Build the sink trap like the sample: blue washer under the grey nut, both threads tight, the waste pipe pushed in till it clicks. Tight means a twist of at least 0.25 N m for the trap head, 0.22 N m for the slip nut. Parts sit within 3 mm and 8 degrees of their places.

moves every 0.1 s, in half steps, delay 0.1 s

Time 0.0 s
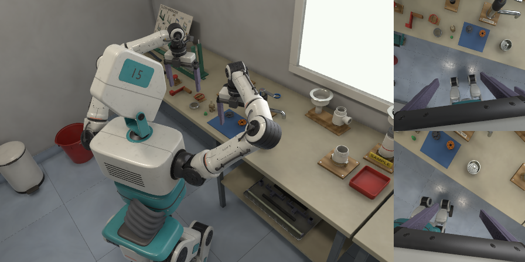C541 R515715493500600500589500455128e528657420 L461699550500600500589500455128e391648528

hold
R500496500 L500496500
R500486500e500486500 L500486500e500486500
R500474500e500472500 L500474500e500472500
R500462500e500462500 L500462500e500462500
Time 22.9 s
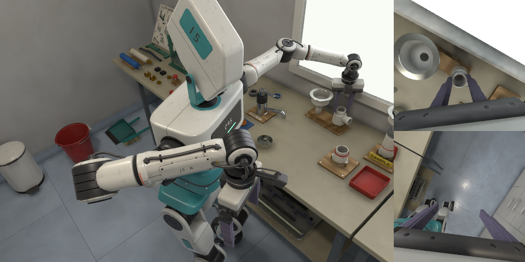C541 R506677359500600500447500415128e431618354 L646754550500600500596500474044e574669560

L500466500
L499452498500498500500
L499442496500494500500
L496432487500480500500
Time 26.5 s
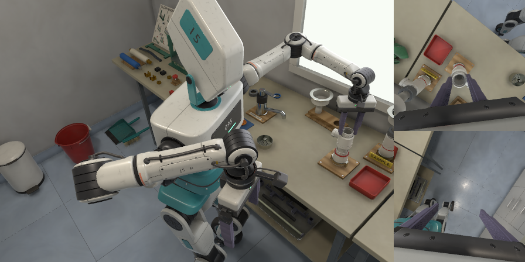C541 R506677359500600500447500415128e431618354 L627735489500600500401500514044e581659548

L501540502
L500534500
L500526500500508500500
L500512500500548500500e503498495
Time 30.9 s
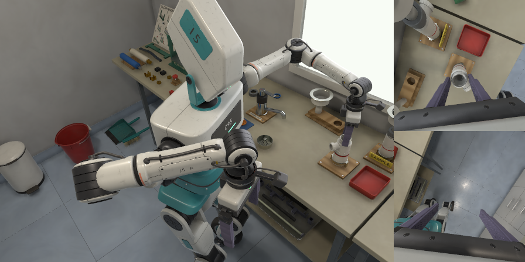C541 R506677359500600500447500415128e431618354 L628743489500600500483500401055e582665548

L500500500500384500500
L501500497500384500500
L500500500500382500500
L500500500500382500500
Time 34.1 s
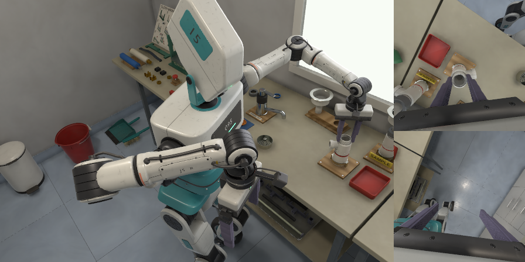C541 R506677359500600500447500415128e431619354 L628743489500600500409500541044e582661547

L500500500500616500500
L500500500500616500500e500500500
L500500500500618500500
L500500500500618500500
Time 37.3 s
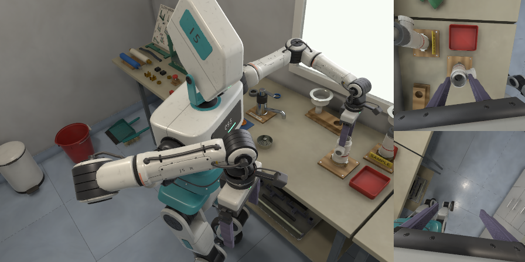C541 R506677359500600500447500415128e431618354 L627744489500600500435500424055e582665548

L500500500500460500500
L500500500500414500500
L500500500500390500500e503494495
L500500500500384500500
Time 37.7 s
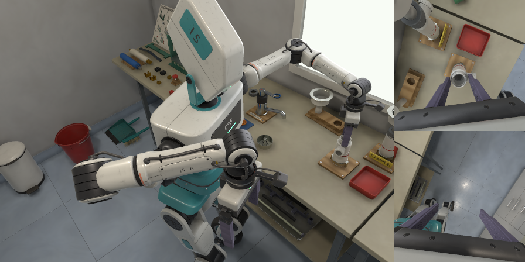C541 R506677359500600500447500415128e431618354 L627744489500600500483500402055e582664548

L502500499498382501500
L500500500498382501500
L500500500500384500500e501496497
L500500500500384500500
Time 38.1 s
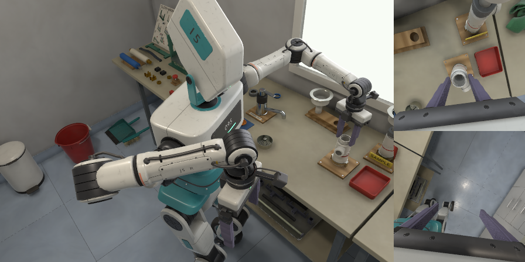C541 R506677359500600500447500415128e431618354 L628744489500600500565500424055e582664548

L500500500500384500500
L500500500500384500500e501496497
L500500500500384500500
L500500500500384500500
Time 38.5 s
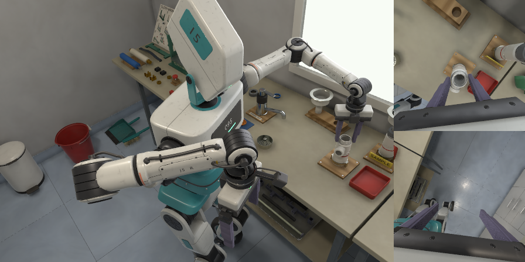C541 R506677359500600500447500415128e431618354 L628744489500600500600500503055e582663547

L500500500500382500500e498494501
L500500500500382500500
L499498498500384500500
L500500500500384500500
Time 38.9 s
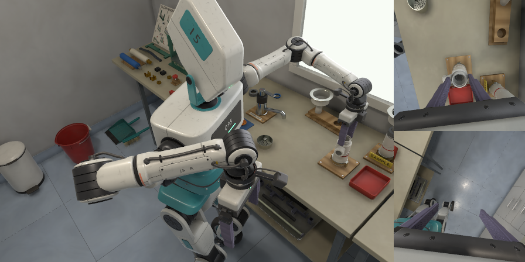C541 R506677359500600500447500415128e431618354 L628744489500600500561500579055e582663547

L500500500500384500500
L500500500500384500500e498490501
L500500500500384500500
L500500500502384499500
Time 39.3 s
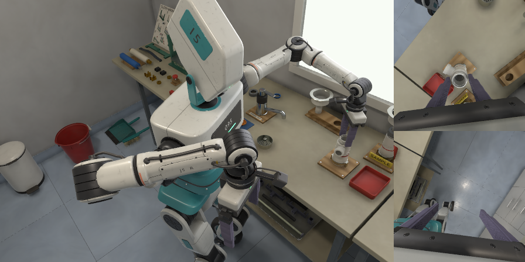C541 R506677359500600500447500415128e431618354 L628743489500600500478500598055e582662547

L500502500502382499500
L500500500500382500500
L500500500500384500500e498492501
L500500500500386500500
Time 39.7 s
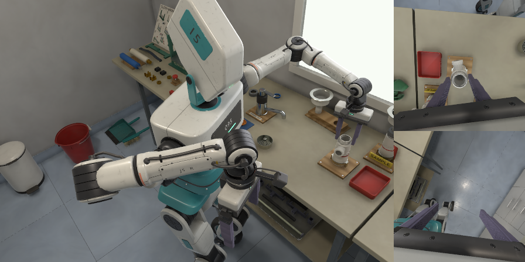C541 R506677359500600500447500415128e431618354 L627744489500600500410500544055e582661547

L500500500500404500500
L500500500500428500484
L500500500500458500500
hold
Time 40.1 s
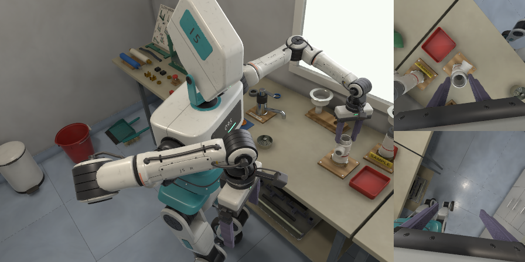C541 R506677359500600500447500415128e431618354 L628744489500600500400500490055e582661547

L500500500500498500500
hold
hold
L498500501500504500500
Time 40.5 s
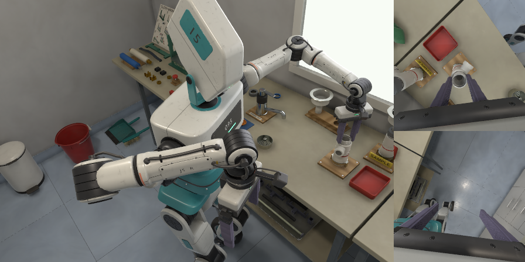C541 R506677359500600500447500415128e431618354 L628744489500600500401500489044e582661547

L498500501500540500493
L498500501500584500500
L500500500500608500504e500500500
L500500500500614500500
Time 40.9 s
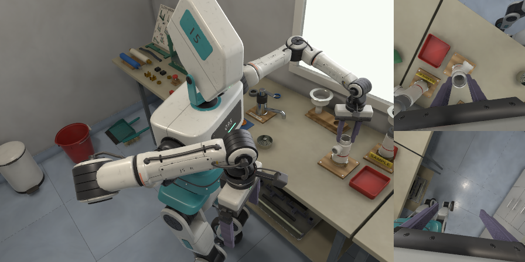C541 R506677359500600500447500415128e431618354 L628744489500600500409500541044e582662547

L500500500500614500500
L500500500500614500500
L500500500500614500500e501498497
L500500500500614500500
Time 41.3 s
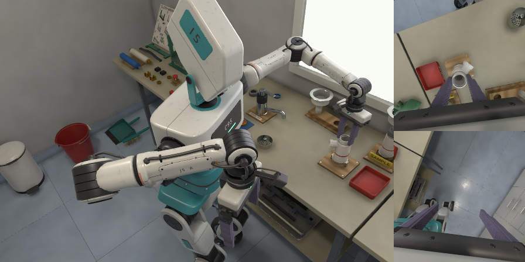C541 R506677359500600500447500415128e431618354 L627744489500600500472500596044e582662547

L502500499500614500500
L502500499500614500500
L502500499500614500500
L501500497500614500500e501498497
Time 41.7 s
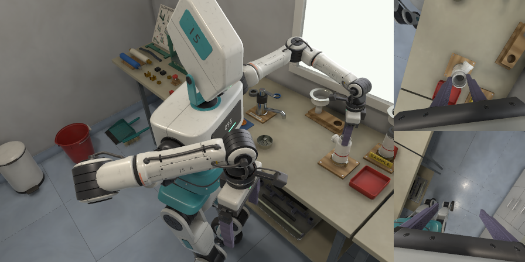C541 R506677359500600500447500415128e431618354 L627744489500600500555500584044e582663548

L501500497500614500500
L501500497500614500500
L501500497500614500500
L501500496500614500500e501498497
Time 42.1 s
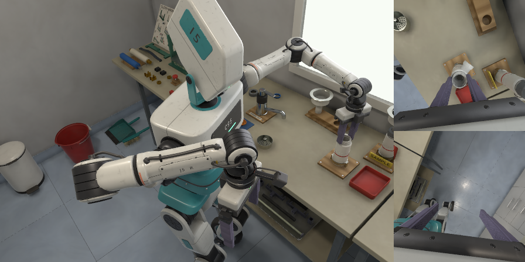C541 R506677359500600500447500415128e431618354 L628744489500600500599500513044e582664548

L499500496500614500500
L499500496500614500500
L499500496498616501500
L499500496498616501500e501498497
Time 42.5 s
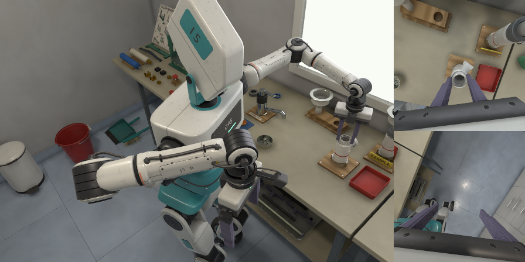C541 R506677359500600500447500415128e431618354 L628744489500600500574500432044e582664548

L499500496498614501500
L497500497500614500500
L497500497500614500500
L497500499500612500500
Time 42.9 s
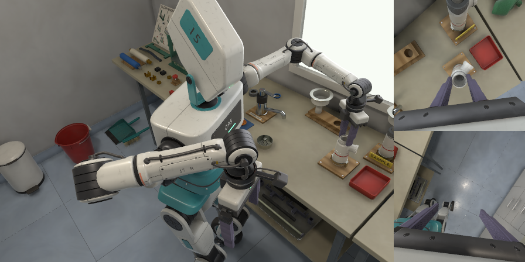C541 R506677359500600500447500415128e431618354 L628744489500600500497500400044e582665548

L497500499500594500500e500498500
L499500498500572500500
L499500498500544500500
L499500498500518500500
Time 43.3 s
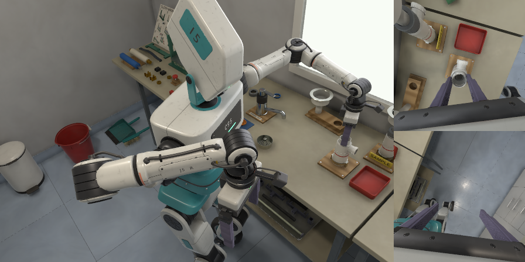C541 R506677359500600500447500415128e431618354 L628744489500600500447500415045e582664548

hold
hold
L499500498500514500500
L499500498500524500500
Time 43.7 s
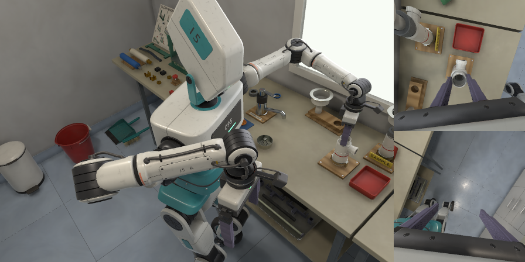C541 R506677359500600500447500415128e431618354 L628744489500600500443500418044e582665548

L499500498500522500500
L499500498500516500500
L499500498500514500500
hold
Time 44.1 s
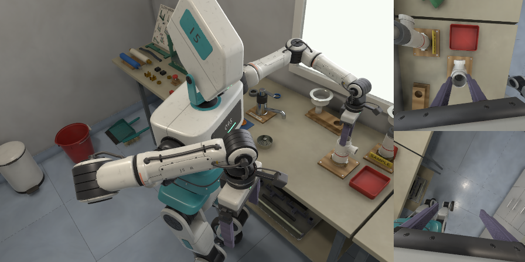C541 R506677359500600500447500415128e431618354 L628744489500600500434500424044e582665548

hold
L499500498500504500514
hold
hold
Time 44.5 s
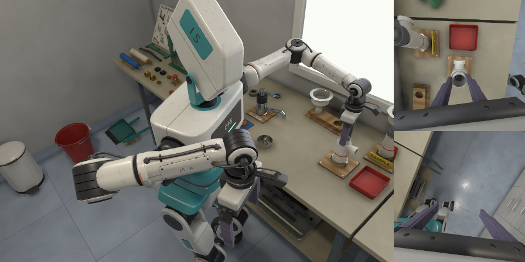C541 R506677359500600500447500415128e431618354 L628744489500600500434500425044e582665548

hold
hold
hold
L501498502
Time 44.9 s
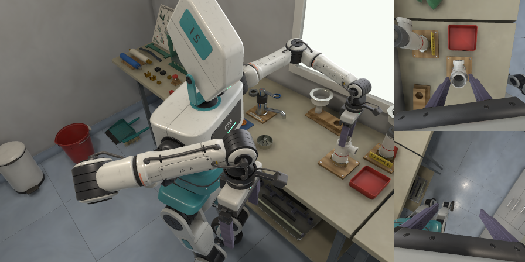C541 R506677359500600500447500415128e431618354 L628744489500600500433500426058e582665548

L501482502
L499466503
L489464512500496500503
L477470527500490500500
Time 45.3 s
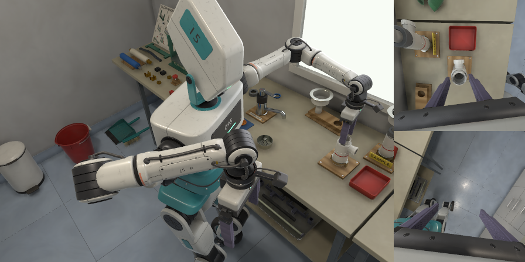C541 R506677359500600500447500415128e431618354 L627738490500600500434500425058e581664550

L464482544500486500500
L456494557501482502500
L462502551501482502503
L474504534500488500503
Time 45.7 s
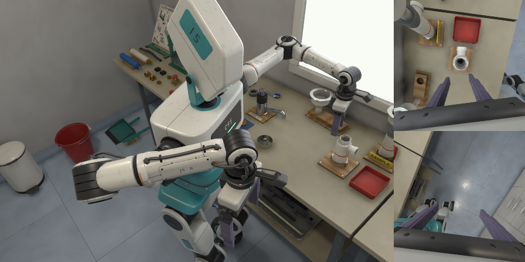C541 R506677359500600500447500415128e431618354 L618736500500600500444500417058e573666560

L487502517500494500503
hold
L500500500501500502500
hold
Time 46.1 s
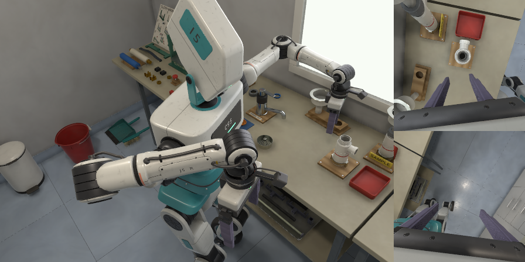C541 R506677359500600500447500415128e431618354 L617736503500600500446500416061e571667563

hold
hold
B500500504
B500500516
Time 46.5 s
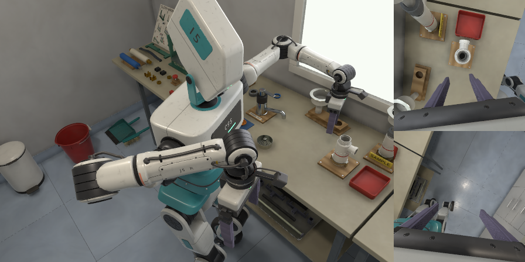C541 R506677359500600500447500415128e432618354 L617736503500600500446500416061e571667563

B500500533
R503500501 L499502503 B500500549
B500500559
L499500503 B500500565
